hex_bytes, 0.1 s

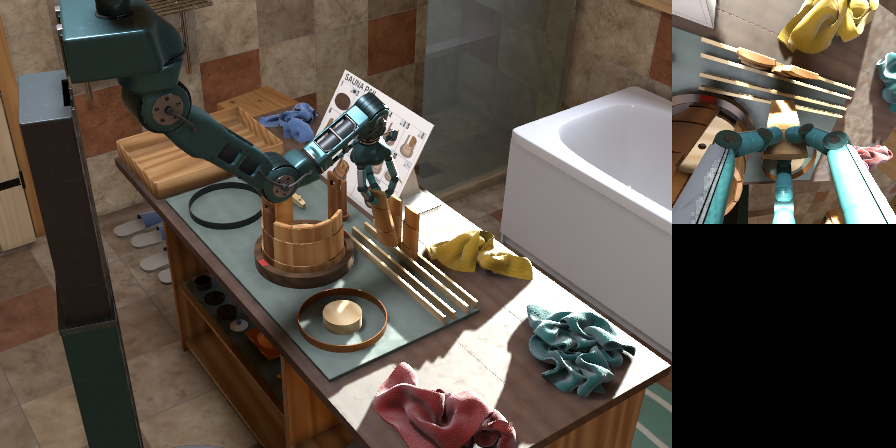R 91 1127 1768, 20 97 -16, 31 -22 -92, 10, tips 0 -11 149, 9 5 149, -16 9 152. Base. Camera 2184, -1 56 83, 100 1 0

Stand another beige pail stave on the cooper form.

7C37C17577569196D7FFF800800800800800800800800800800800800
